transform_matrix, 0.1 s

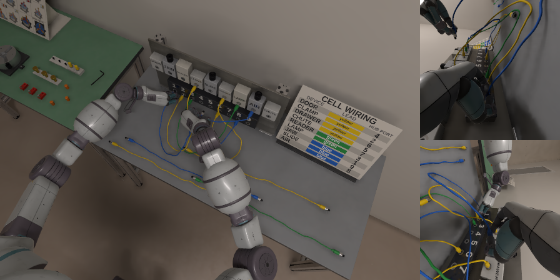R 886 49 228, 78 -2 -62, 3 100 0, 1, tips 25 43 133, 27 73 135, 9 56 78. L 992 275 79, 79 -13 -60, 1 98 -20, 0, tips 27 -43 132, 28 -72 135, 9 -54 88. Base. Camera 365 -267 1279, 37 20 -91, 46 -89 0
right matrix: -0.620 0.029 0.784 0.886 0.019 1.000 -0.023 0.049 -0.784 0.001 -0.620 0.228; gripper: 0.001; thumb: 0.025 0.043 0.133; index: 0.027 0.073 0.135; middle: 0.009 0.056 0.078
left matrix: -0.619 0.009 0.786 0.992 -0.154 0.979 -0.133 0.275 -0.770 -0.203 -0.604 0.079; gripper: 0.000; thumb: 0.027 -0.043 0.132; index: 0.028 -0.072 0.135; middle: 0.009 -0.054 0.088
base: 0.000 0.000 0.000

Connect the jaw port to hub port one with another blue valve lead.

right matrix: -0.621 0.029 0.783 0.887 0.019 1.000 -0.022 0.048 -0.783 0.001 -0.622 0.226; gripper: 0.000; thumb: 0.026 0.050 0.131; index: 0.028 0.067 0.132
left matrix: -0.617 0.007 0.787 1.001 -0.156 0.979 -0.131 0.275 -0.771 -0.203 -0.603 0.078; thumb: 0.027 -0.059 0.125; index: 0.030 -0.058 0.127; middle: 0.009 -0.053 0.084
